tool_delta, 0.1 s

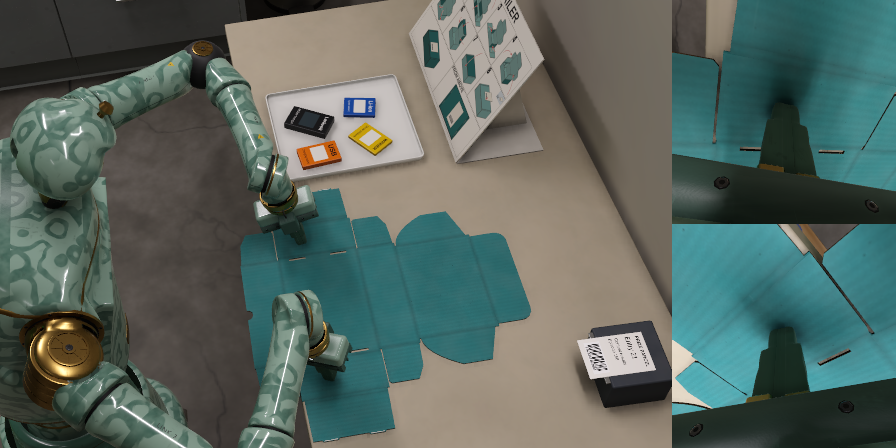R -39 1467 821, 22 97 6, -92 19 33, 0. L -98 1467 1124, 23 97 5, 95 -23 19, 0. Base. Camera 1483, -1 79 62, 100 2 0

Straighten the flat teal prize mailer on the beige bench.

R514519501498501498500 L498472500503501498501 B500500500
